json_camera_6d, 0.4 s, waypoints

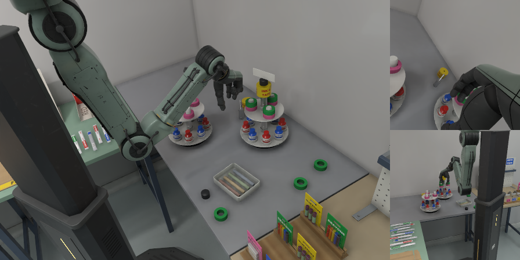R 121 -111 1163, 14 77 63, 50 -60 62, 56, tips 19 18 149, 31 93 150, 8 94 150, -13 48 80. Base. Camera 893, -14 -77 -62
{"arm": {"position": [0.121, -0.111, 1.163], "rotation": [-0.856, -0.229, 0.464, 0.499, -0.600, 0.625], "gripper": 0.056, "thumb": [0.019, 0.018, 0.149], "index": [0.031, 0.093, 0.150], "middle": [0.008, 0.094, 0.150], "ring": [-0.013, 0.048, 0.080]}, "base": [0.000, 0.000, 0.000]}

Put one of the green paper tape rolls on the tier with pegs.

{"arm": {"position": [0.193, -0.055, 1.113], "rotation": [-0.753, -0.326, 0.571, 0.643, -0.545, 0.537], "gripper": 0.056, "thumb": [0.019, 0.018, 0.149], "index": [0.031, 0.093, 0.150], "middle": [0.008, 0.094, 0.150], "ring": [-0.013, 0.048, 0.080]}, "base": [0.000, 0.000, 0.000]}
